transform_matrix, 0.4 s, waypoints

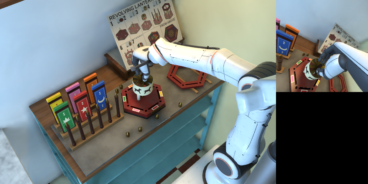R 611 -41 212, 6 -4 -100, 96 -27 7, 28, tips 21 42 177, 34 91 178, 9 92 178, -14 56 90, -30 54 82. Base. Camera -92 539 1129, 52 -41 -75, -64 -77 -2
matrix: 0.268 0.962 0.057 0.611 0.963 -0.266 -0.043 -0.041 -0.026 0.067 -0.997 0.212; gripper: 0.028; thumb: 0.021 0.042 0.177; index: 0.034 0.091 0.178; middle: 0.009 0.092 0.178; ring: -0.014 0.056 0.090; little: -0.030 0.054 0.082
base: 0.000 0.000 0.000

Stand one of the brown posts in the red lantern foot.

matrix: 0.221 0.974 0.049 0.608 0.975 -0.219 -0.038 -0.010 -0.026 0.056 -0.998 0.248; gripper: 0.029; thumb: 0.021 0.041 0.177; ring: -0.015 0.057 0.094; little: -0.030 0.055 0.084
